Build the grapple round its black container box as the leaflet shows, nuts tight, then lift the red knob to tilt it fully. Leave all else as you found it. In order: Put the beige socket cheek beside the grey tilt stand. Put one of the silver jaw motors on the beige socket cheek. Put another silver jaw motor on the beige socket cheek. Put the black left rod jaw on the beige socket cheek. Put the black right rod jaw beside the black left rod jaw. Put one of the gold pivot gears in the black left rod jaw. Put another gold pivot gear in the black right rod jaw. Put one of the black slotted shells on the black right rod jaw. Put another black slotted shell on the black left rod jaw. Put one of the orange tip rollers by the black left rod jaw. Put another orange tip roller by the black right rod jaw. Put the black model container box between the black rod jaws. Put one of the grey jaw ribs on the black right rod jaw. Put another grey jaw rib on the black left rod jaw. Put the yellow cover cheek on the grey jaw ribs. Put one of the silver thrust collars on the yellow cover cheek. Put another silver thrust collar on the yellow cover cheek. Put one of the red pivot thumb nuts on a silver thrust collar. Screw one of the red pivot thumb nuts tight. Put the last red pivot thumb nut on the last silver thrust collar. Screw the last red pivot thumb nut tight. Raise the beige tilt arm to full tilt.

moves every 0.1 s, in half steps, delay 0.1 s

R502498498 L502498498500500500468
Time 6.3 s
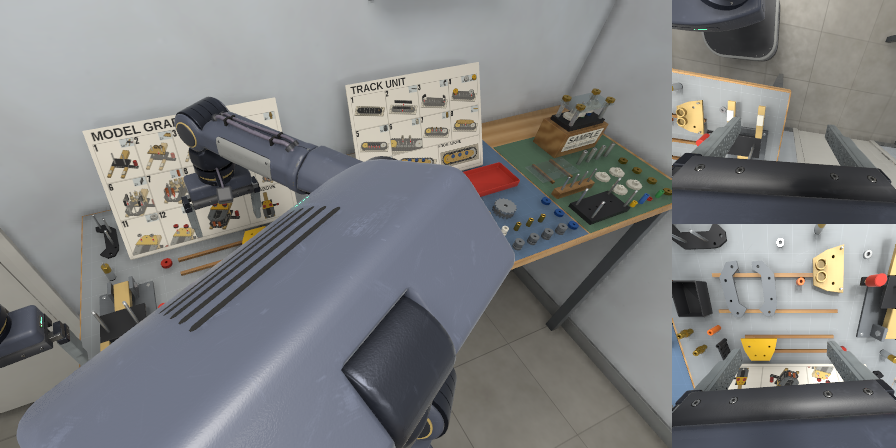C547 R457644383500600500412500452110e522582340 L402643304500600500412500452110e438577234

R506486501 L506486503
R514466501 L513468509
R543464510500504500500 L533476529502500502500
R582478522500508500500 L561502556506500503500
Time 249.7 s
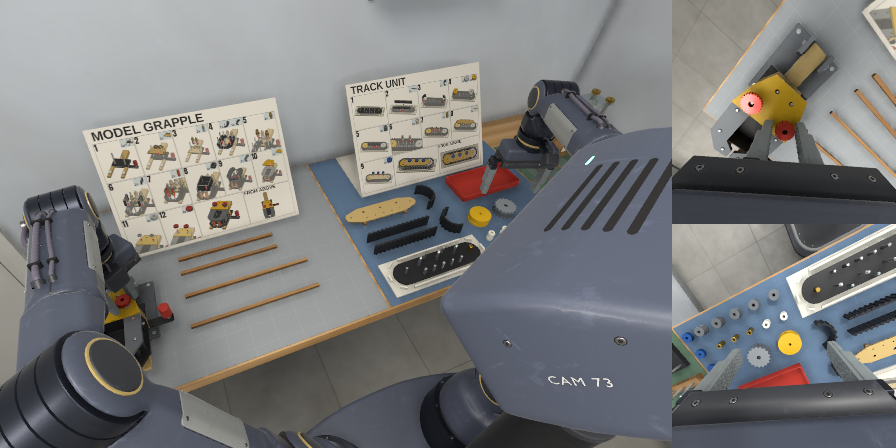C547 R612647418500600500400500494110e608579341 L415656342500600500529500596029e455583276

L500498498500386500500
L500498498500384500500
L500498498500388500500
L500498498500388500500
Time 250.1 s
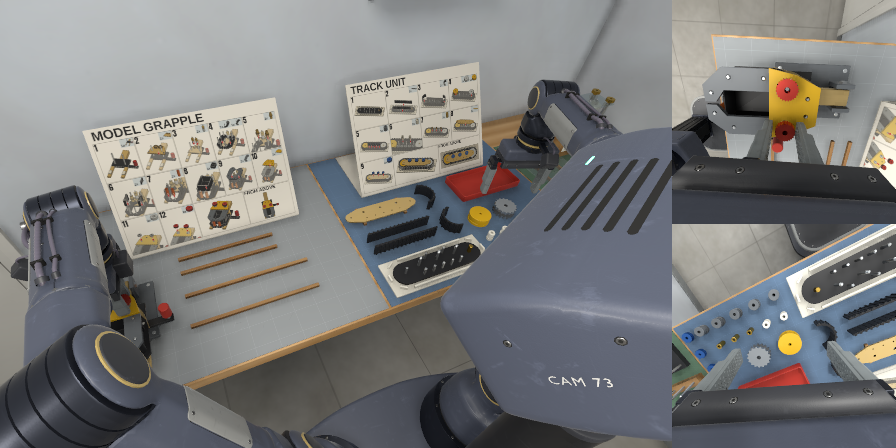C547 R612647418500600500400500494110e608579341 L414655342500600500445500584029e456583278

L500500498500386500500
L502500498500386500500
L502498498500386500500
L500498498500388500500
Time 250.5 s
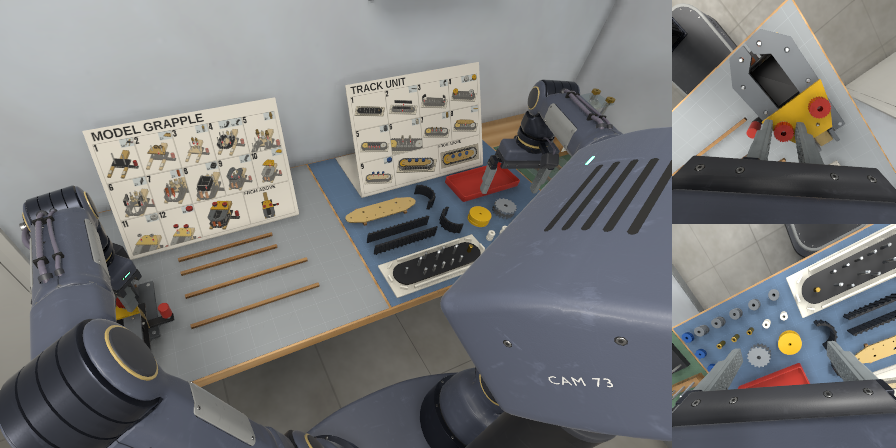C547 R612647418500600500400500494110e608579341 L415656342500600500401500513029e458582279

L500498498500386500500
L502498498500386500500
L502498498500388500500
L500500498500386500500
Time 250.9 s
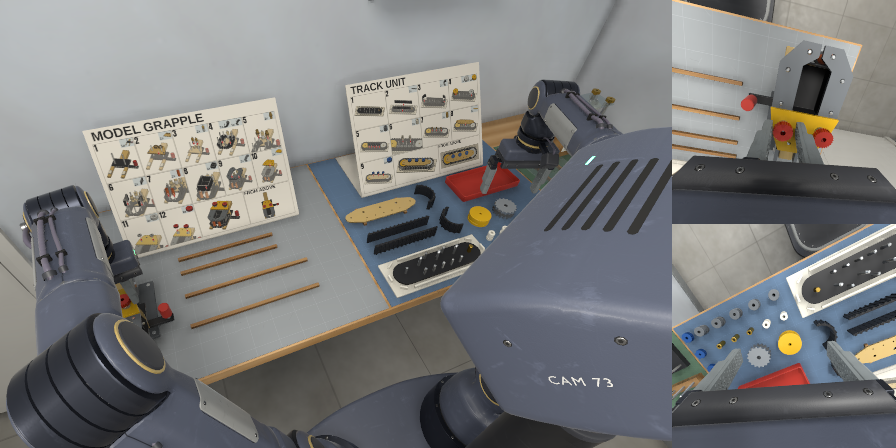C547 R612647418500600500400500494110e608579341 L415655342500600500426500433029e459581280

L500500498500386500500
L500498498500386500500
L500498498500386500500
L500500498500386500500
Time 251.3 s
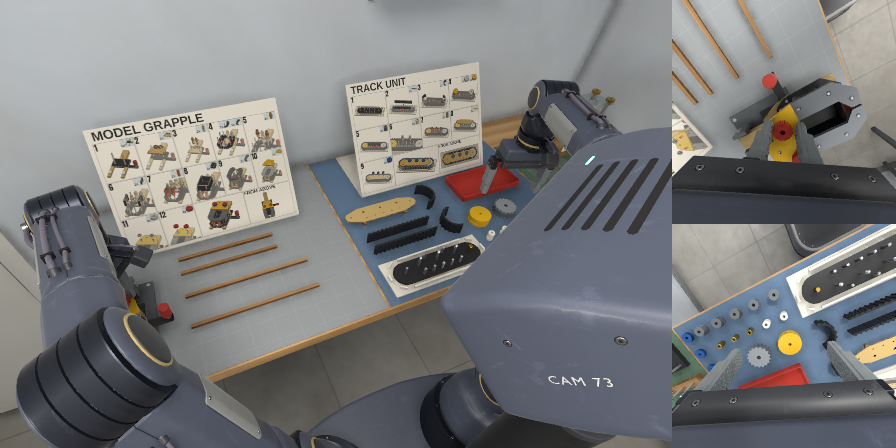C547 R612647418500600500400500494110e608579341 L414655342500600500504500400029e461581281

L500500500502388500500
L502498500502388500500e500500500
L502498498500384500500
L500500496500388500500
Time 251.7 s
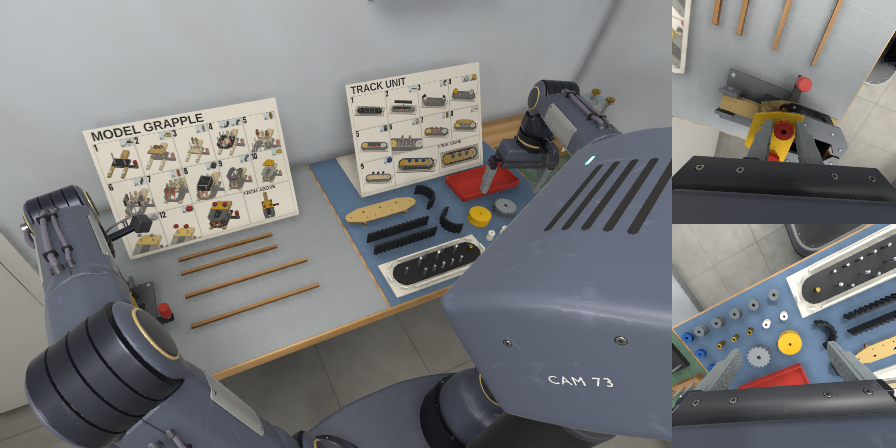C547 R612647418500600500400500494110e608579341 L415655342500600500578500437029e461580281

L500498498500386500500
L500498498500386500500
L500498498500386500500
L502500498500414500471
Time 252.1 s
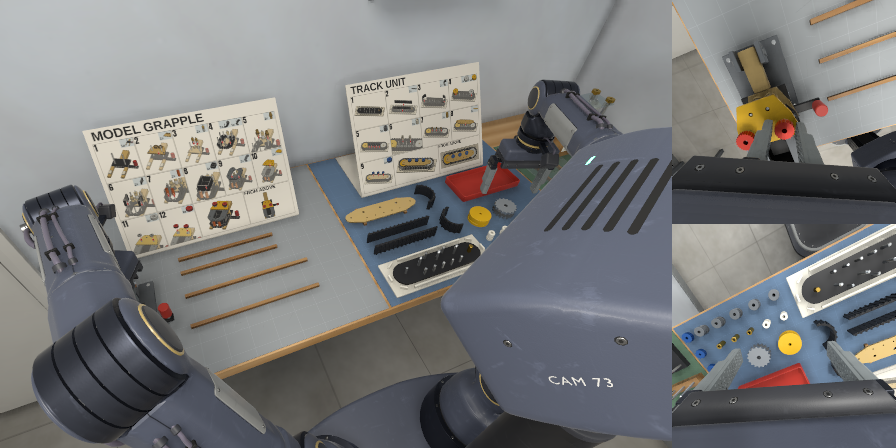C547 R612647418500600500400500494110e608579341 L414655342500600500598500519029e463580283

L500500498500460500500
L500498498500490500500
hold
hold
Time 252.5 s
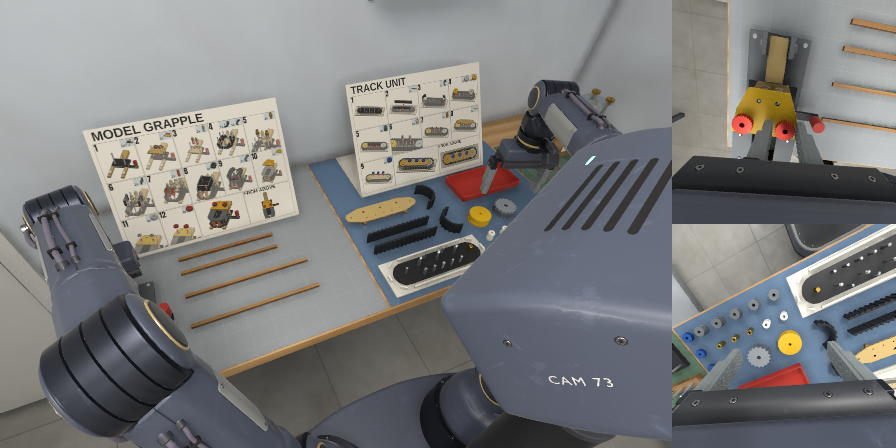C547 R612647418500600500400500494110e608579341 L415655342500600500588500547024e463580283

hold
L500498498500526500500
L500498498500572500500
L500498498502604500500
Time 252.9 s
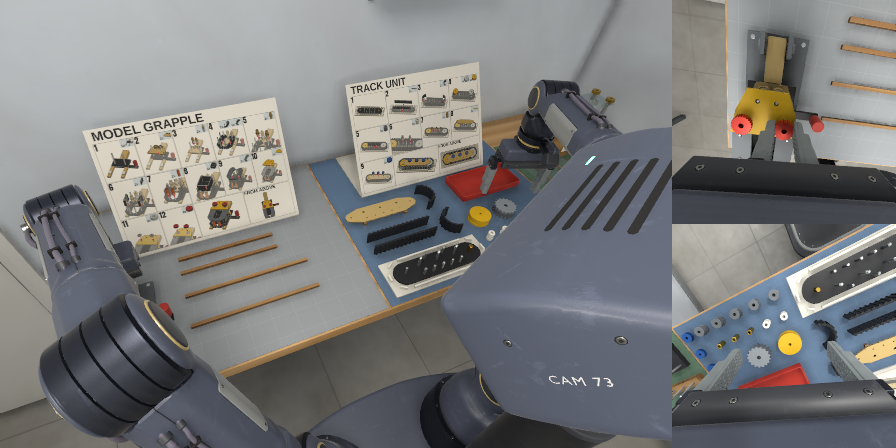C547 R612647418500600500400500494110e608579341 L415655342500600500597500523022e463580283

L500498498502610500500
L500498498500612500500
L500498498500612500500
L500498498500612500500
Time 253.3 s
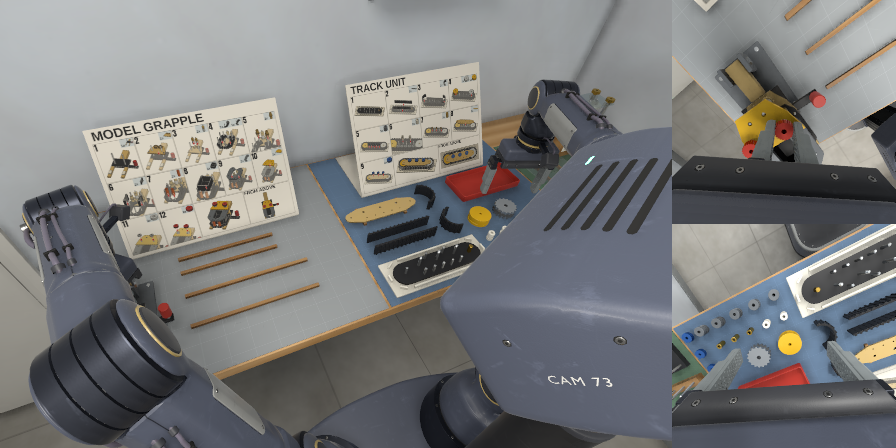C547 R612647418500600500400500494110e608579341 L414655343500600500581500442022e461580282

L502498498500612500500
L502498496502612500500
L502498496502614500500
L502498496500612500500
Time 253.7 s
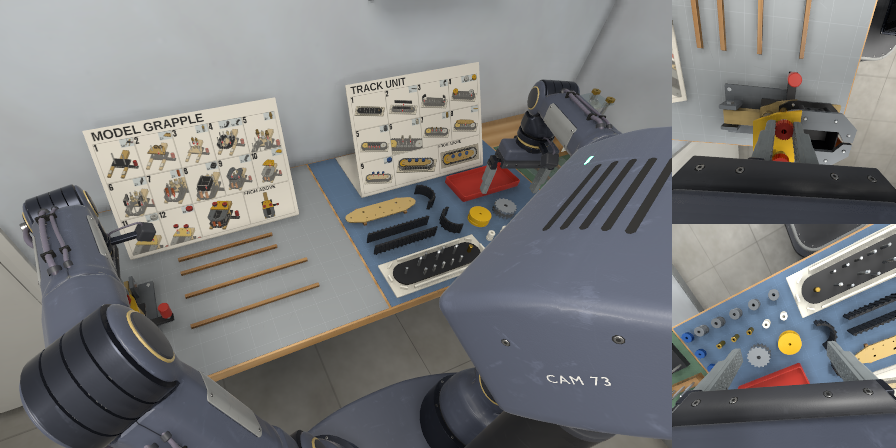C547 R612647418500600500400500494110e608579340 L414655343500600500509500400022e460581280

L502498496500612500500
L502498496500612500500
L502498496500614500500
L503498494500612500500
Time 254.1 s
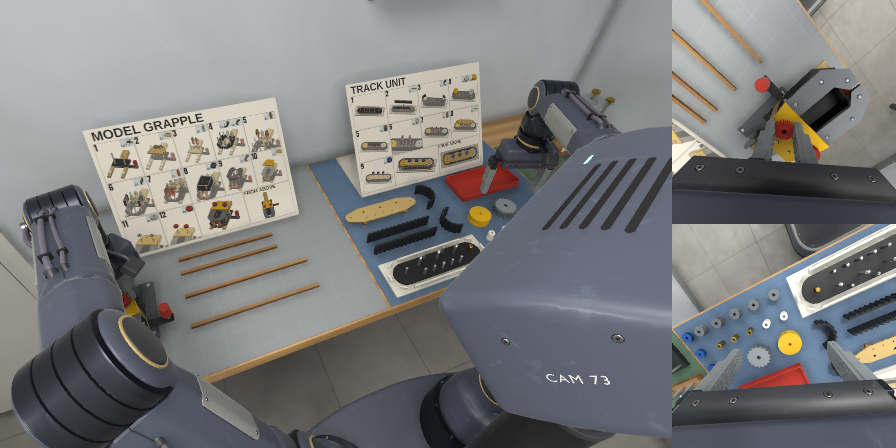C547 R612647418500600500400500494110e608579340 L414656343500600500439500421022e459581280

L503498494500612500500
L501498494500612500500
L501498494500614500500
L501498494500610500500
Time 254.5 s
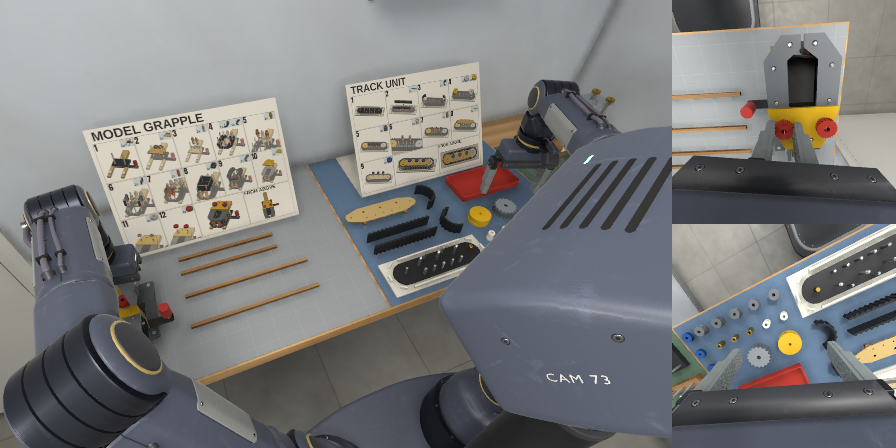C547 R612647418500600500400500494110e608579340 L415656343500600500400500506022e457582279

L501498494500610500500
L501498494500612502500
L499498494500614502500
L501498494500614500500
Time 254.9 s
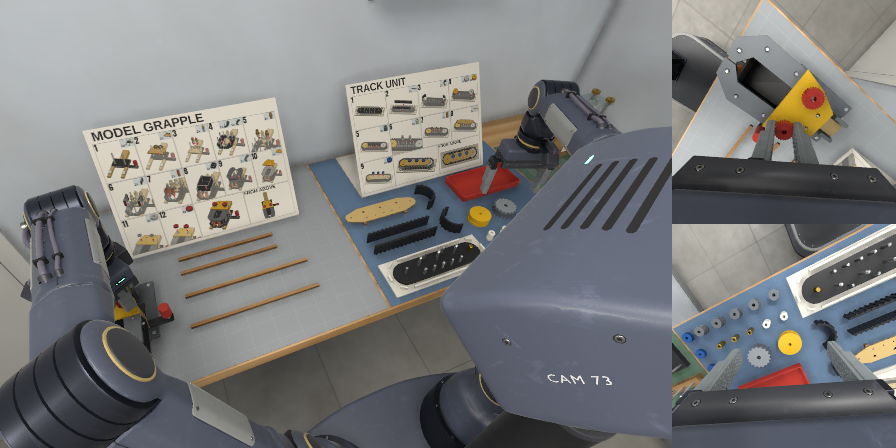C547 R612647418500600500400500494110e608579340 L415656343500600500437500578022e456582277

L500498496500616500500
L500498496500614500500
L502498496500612502500
L502500496500612502500
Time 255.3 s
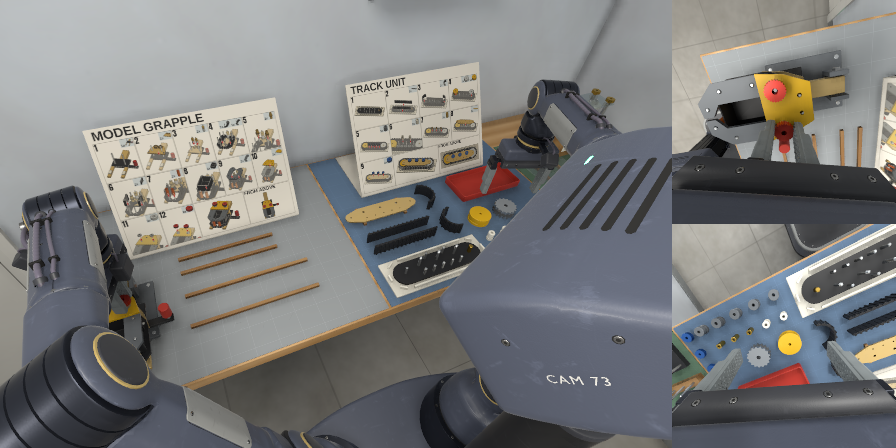C547 R612647418500600500400500494110e608579340 L414656343500600501508499600023e455583276

L503500494500614500500
L500500496498590500500
L498500496500542500500
L500500496500514500500
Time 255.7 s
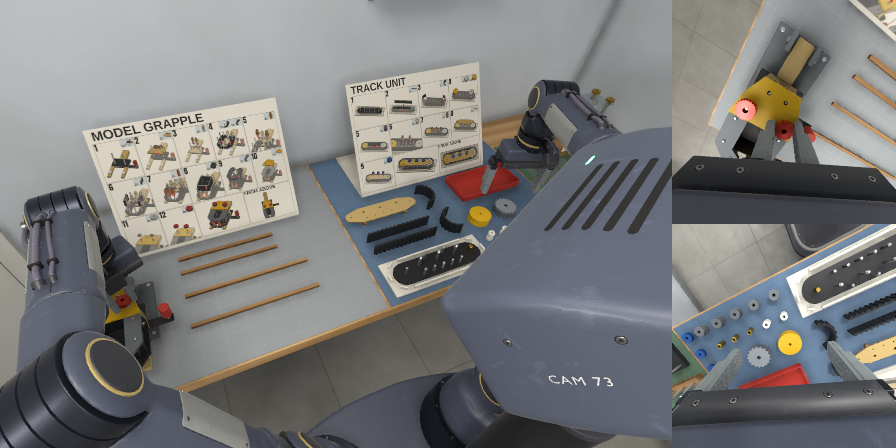C547 R612647418500600500400500494110e608579340 L415656343500600500571500570022e454584276

L500500496
hold
L500500496500500500510
L500500496500500500507
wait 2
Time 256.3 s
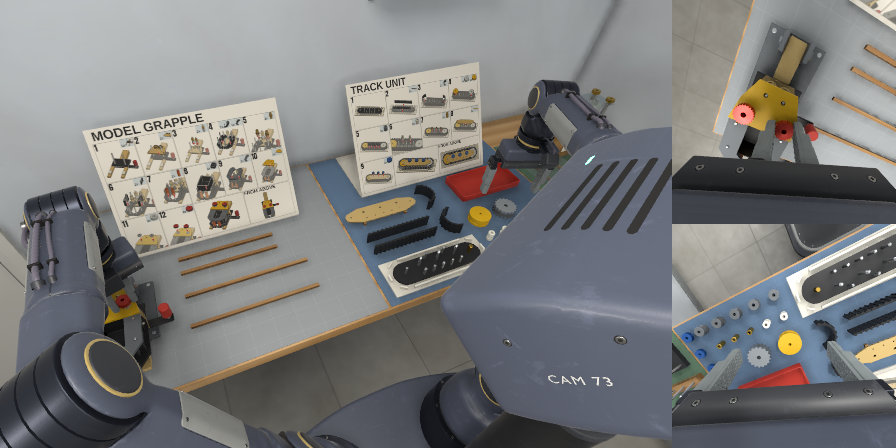C547 R612647418500600500400500494110e608579341 L415656343500600501572500569022e454584276

hold
hold
L500484500
L502460502
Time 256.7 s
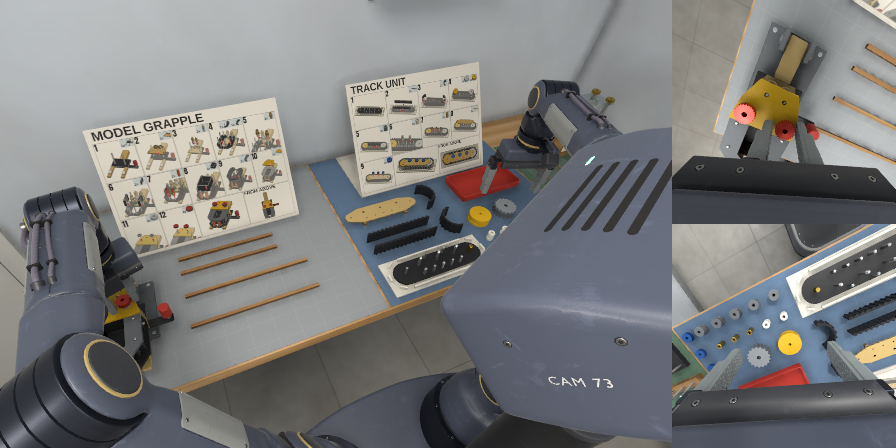C547 R612647418500600500400500494110e608579341 L414655342500600500572500569029e454584276

L505452511498482498505
L510462525498450496500e486508519
L515482536496426496500
L516492540497414494500
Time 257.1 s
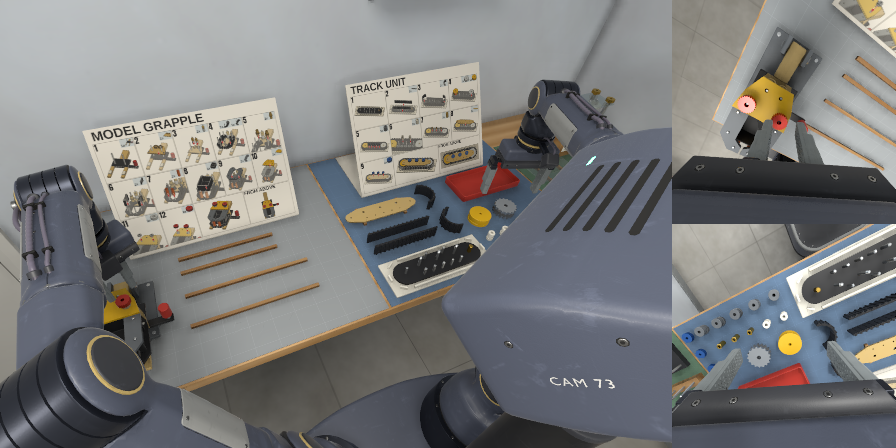C547 R612647418500600500400500494110e608579341 L416647348502600499545500589029e453585279

L518500540499412494500
L519506534501410494500
L520510524501410492500
L519512516501410492500
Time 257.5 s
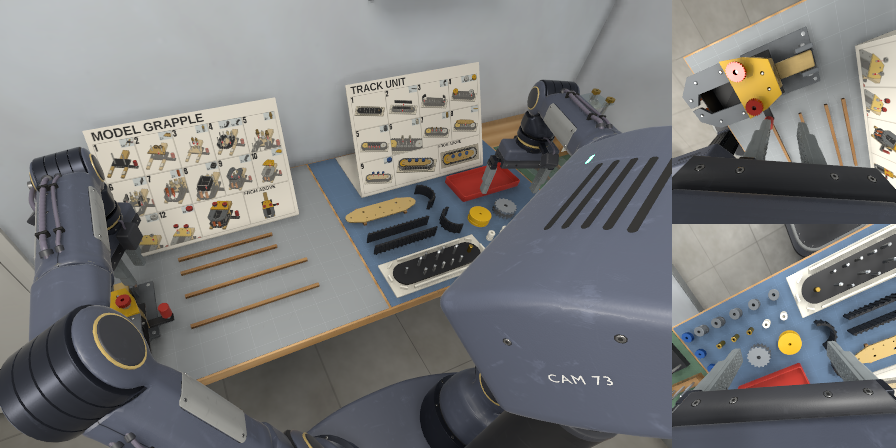C547 R612647418500600500400500494110e608579341 L420648356507600502479499598034e452586285

L519514510503408494500
L520512502505410494500
L519512492505408494500
L518512484507408495500
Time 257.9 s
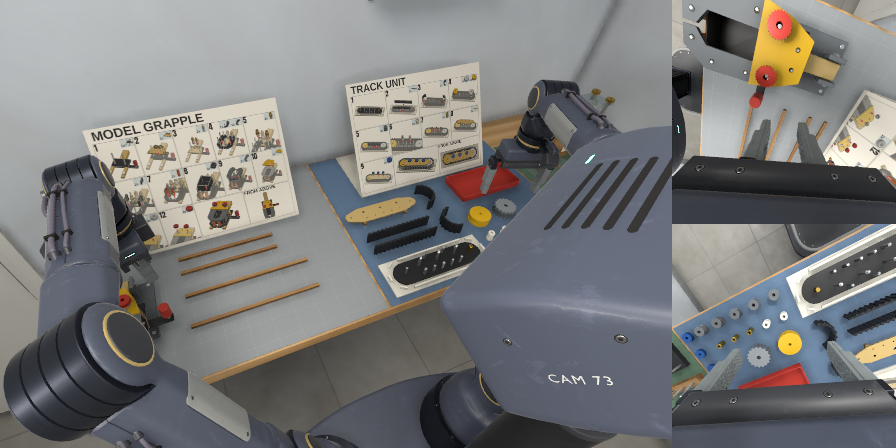C547 R612647418500600500400500494110e608579340 L424651356508599510421500561034e456583281

L517512476506410497500
L515512467506408499500
L514510465506412499500
L512510461508408499500
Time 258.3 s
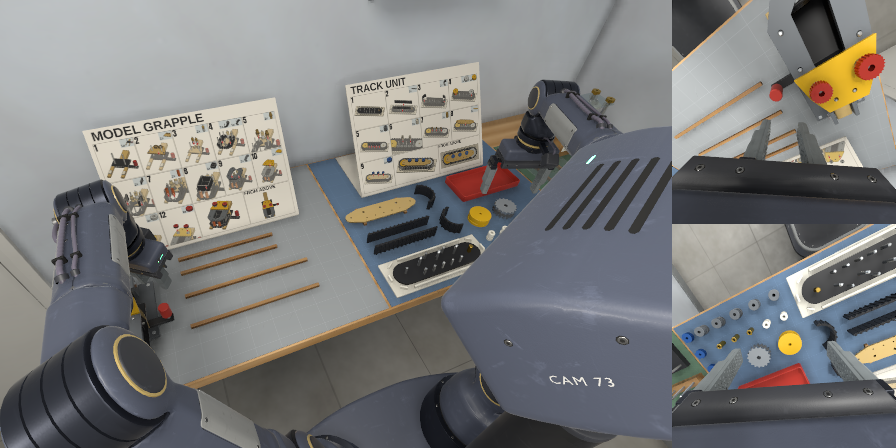C547 R612647418500600500400500494110e608579341 L427654350499598518400500497034e463579272

L510516465506428501500
L507528473502458500500
L506528482500482500500
L503514490
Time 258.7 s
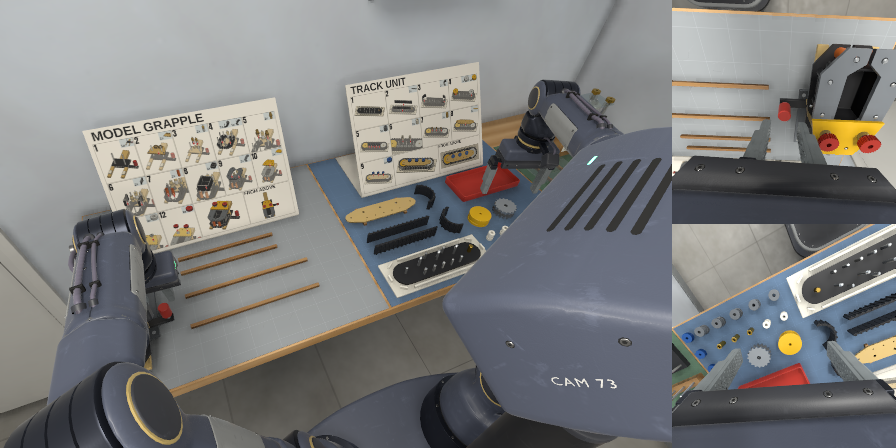C547 R612647418500600500400500494110e608579341 L429659345492598519408500461034e467578266

hold
hold
hold
L500516502
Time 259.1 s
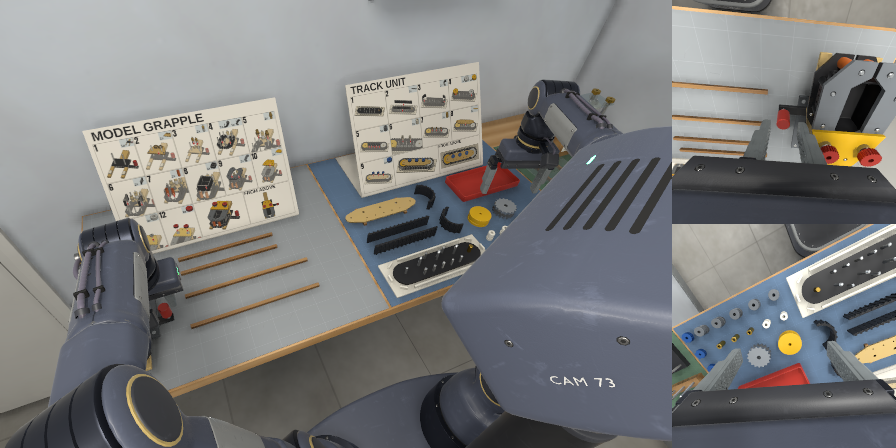C547 R612647418500600500400500494110e608579341 L429660344492598519408500461034e467578266

L497536506
L495540506
L498532504
L500516502
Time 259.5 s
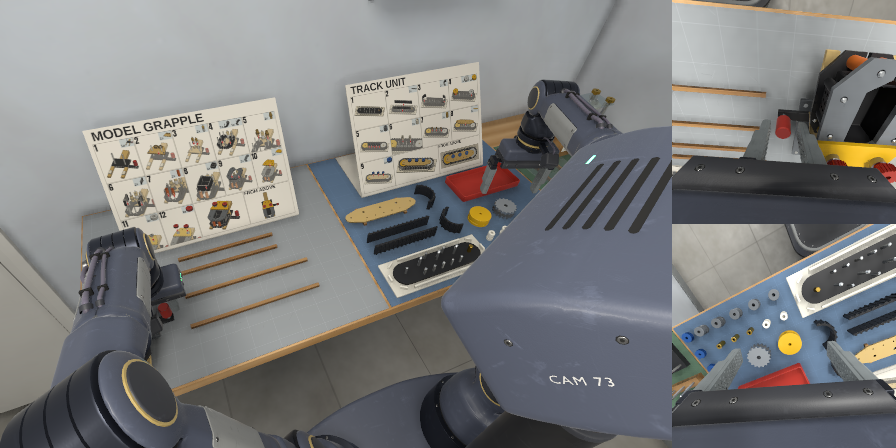C547 R612647418500600500400500494110e608579341 L428668346492598519408500461034e464578270

hold
hold
L500498498500500500466
hold
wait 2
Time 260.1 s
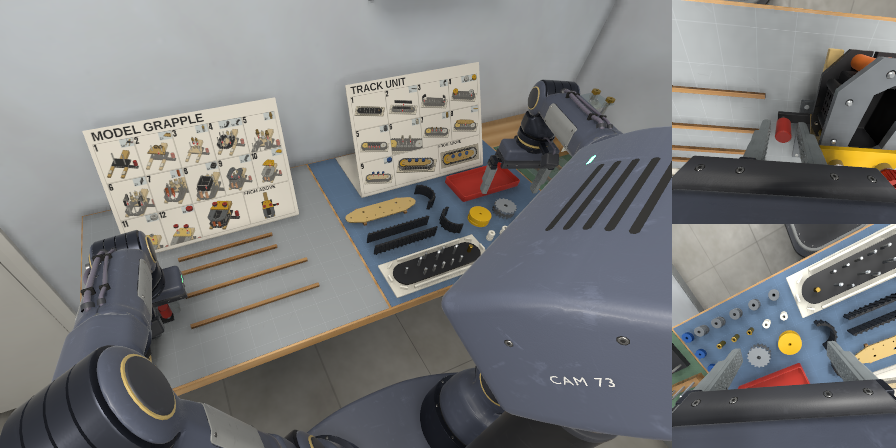C547 R612647418500600500400500494110e608579341 L428668346492598519408500461033e464578270

hold
hold
hold
L498494498496500498500
L498488500490500495500
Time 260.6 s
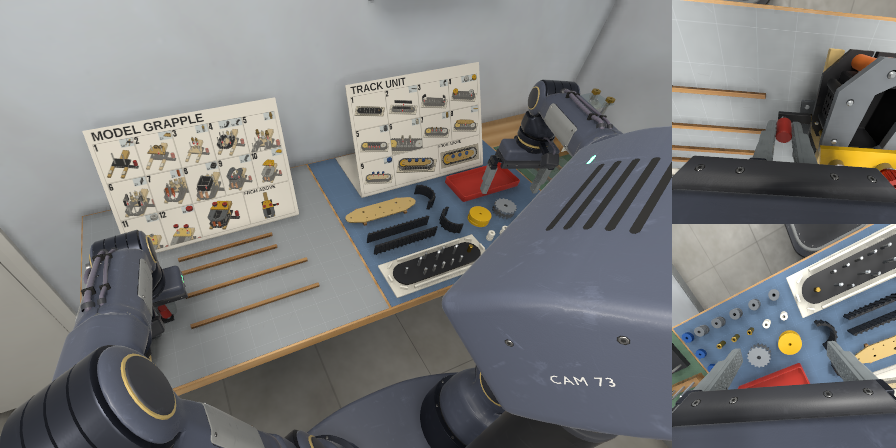C547 R612647418500600500400500494110e608579341 L429668346492598518408500461020e464579271

L498478504481498492500
L495470508475498489500
L493466509473500487500
L493466511473500487500
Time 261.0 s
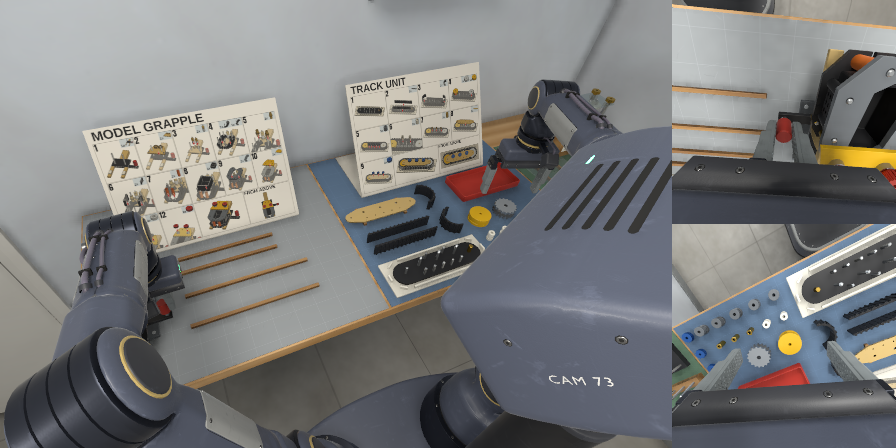C547 R612647418500600500400500494110e608579341 L428664347499600504408500461020e460581279

L493468513473500489500
L493472513475500489500
L493474513479500492500
L493478511481500492500
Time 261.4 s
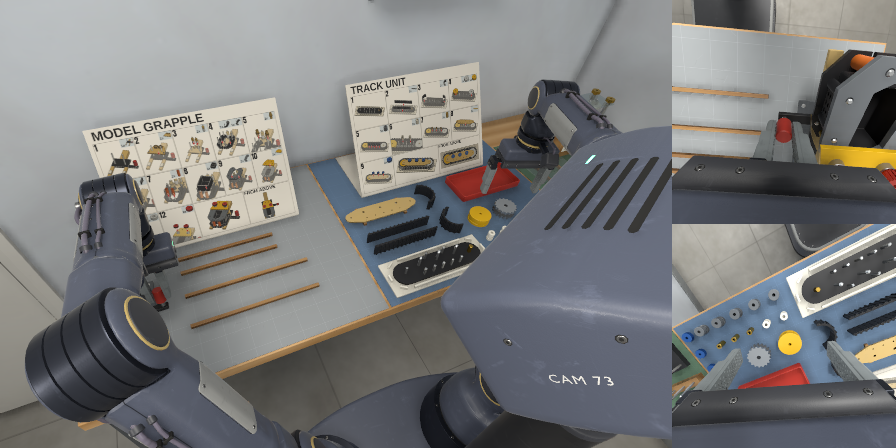C547 R612647418500600500400500494110e608579340 L427658350508598482408500461020e455585291

L493480511484500494500
L493484509486500495500
L495486508490500497500
L495488506492500497500
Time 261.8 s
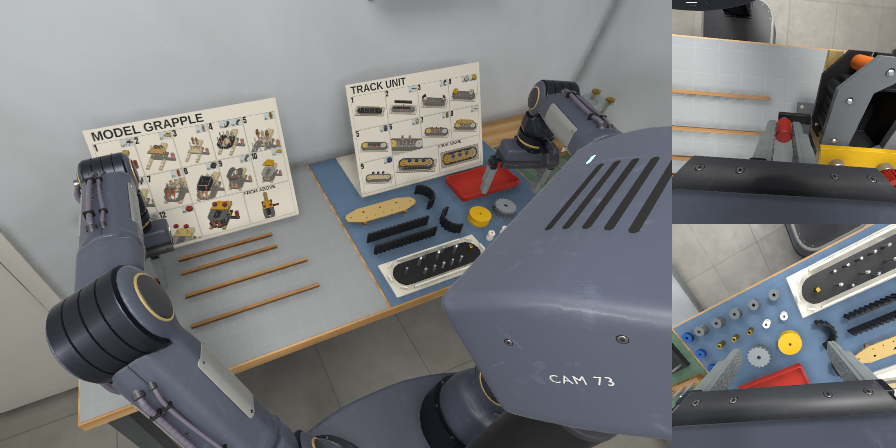C547 R612647418500600500400500494110e608579340 L426656352513595471408500461020e453589299

L495490506494500497500
L496492504496500500500
L496492504
hold
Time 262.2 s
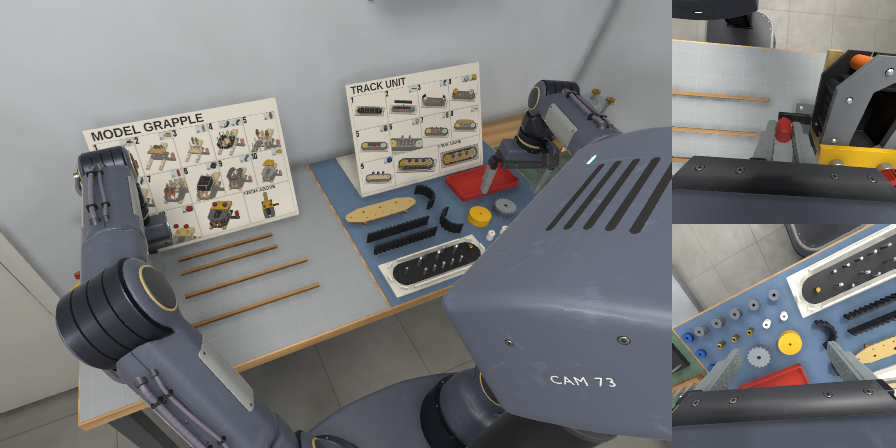C547 R612647418500600500400500494110e608579341 L426655353514594468408500461020e452591302

hold
L496492504500500500516
hold
hold
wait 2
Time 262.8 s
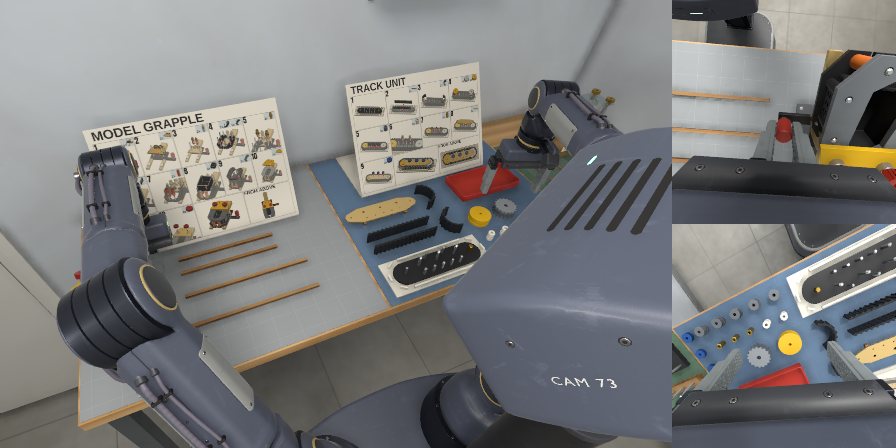C547 R612647418500600500400500494110e608579341 L425654353514594469408500461036e452591302

hold
L500488500
L497468508
L499450512
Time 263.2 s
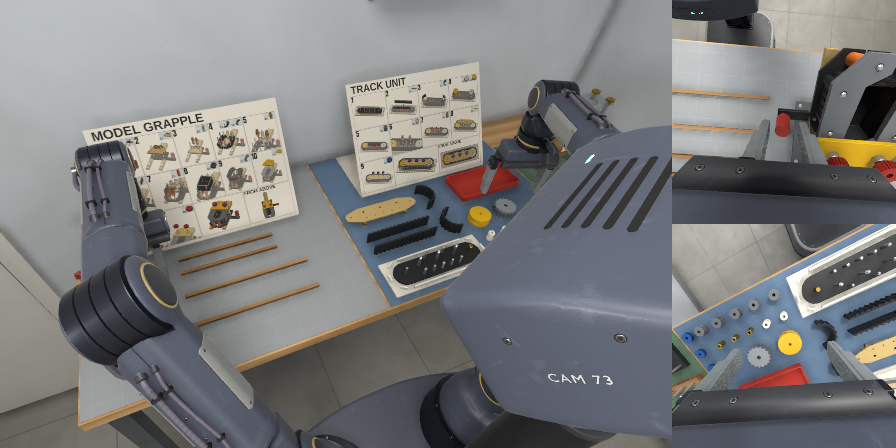C547 R612647418500600500400500494110e608579340 L425650355514594468408500461036e452591303

L501438512
L514442499504500502500
L536456481512500505500
L556466463519500508500
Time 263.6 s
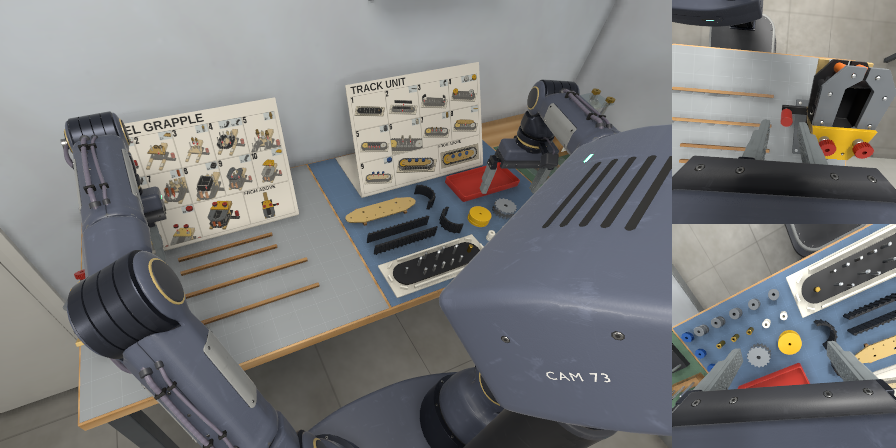C547 R612647418500600500400500494110e608579340 L430639353511596474408500461036e456588300

L569472451523500510500
L580472446525500511500
L580474446525500511500
L574476447523500508500
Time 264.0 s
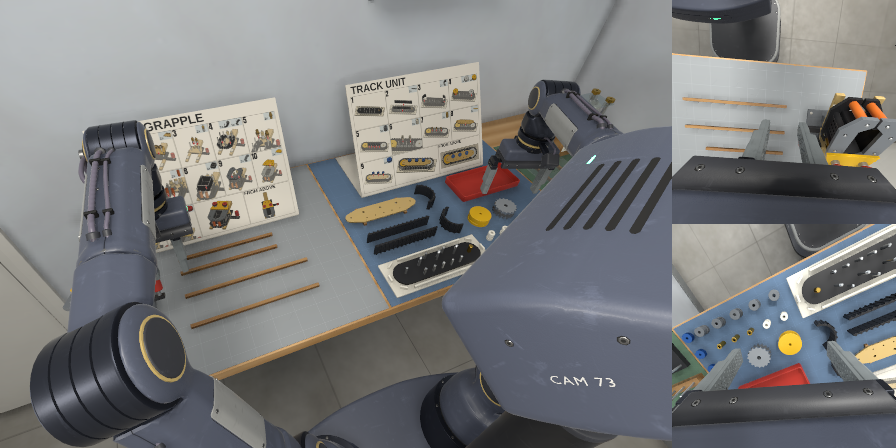C547 R612647418500600500400500494110e608579341 L445634344504599490408500461036e466578274

L563480454520500506500
L541486472512500505500
L517492488
hold
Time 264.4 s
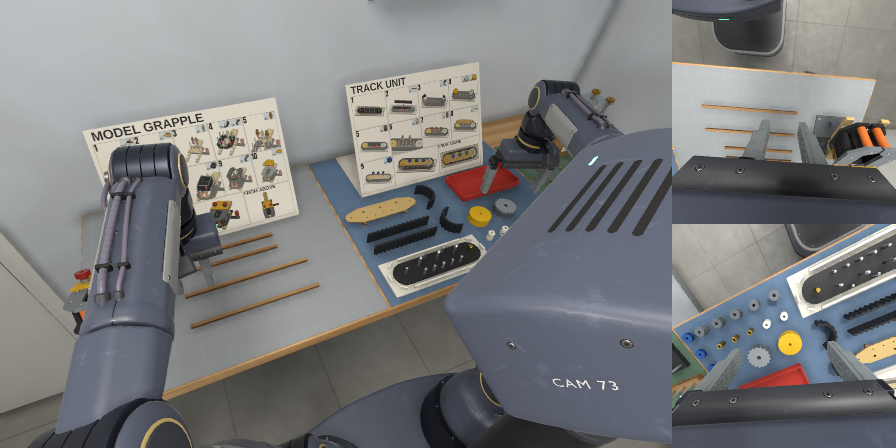C547 R612647418500600500400500494110e608579341 L454631337499600500408499461036e471577261

L500498498500500498500
L500500496
hold
hold
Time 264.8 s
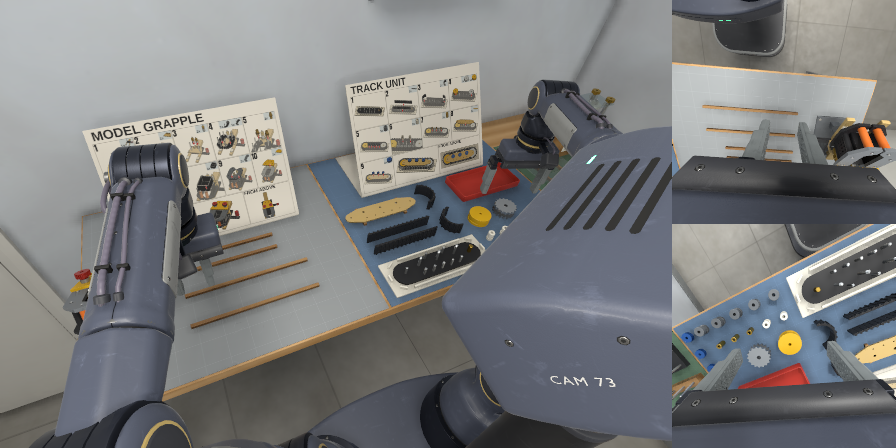C547 R612647418500600500400500494110e608579341 L454631337500600500408500461036e471577260

hold
hold
L500498498
hold
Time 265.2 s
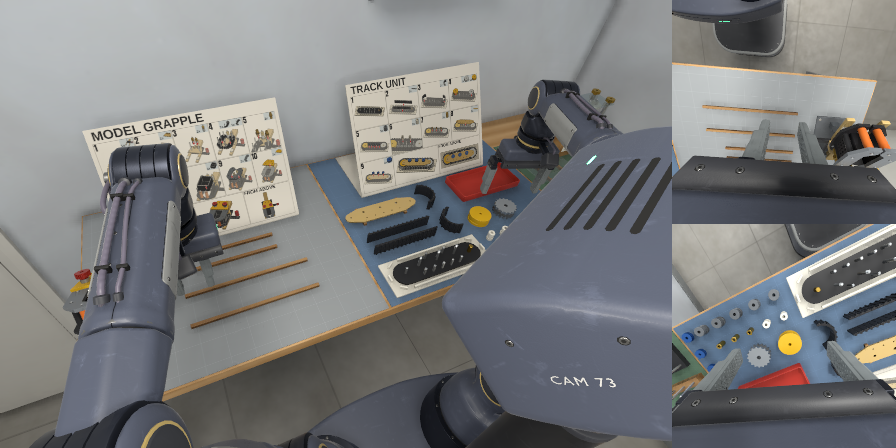C547 R612647418500600500400500494110e608579341 L454631337500600500408500461036e471577261

hold
hold
hold
hold
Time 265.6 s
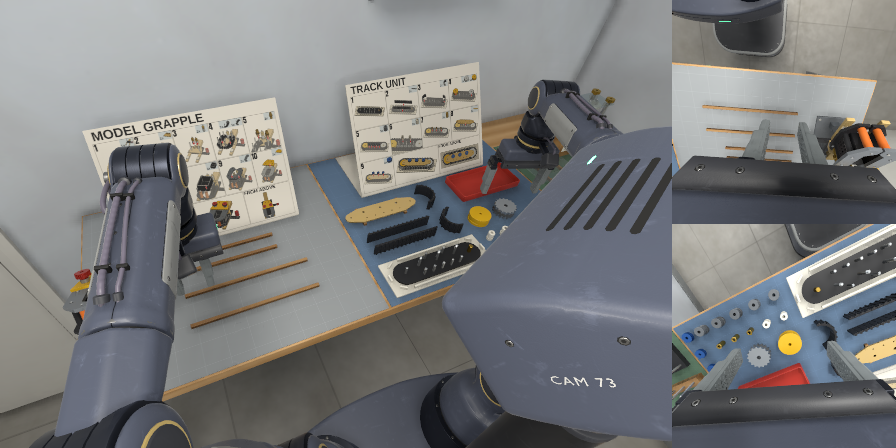C547 R612647418500600500400500494110e608579341 L454631337500600500408500461036e471577261

done
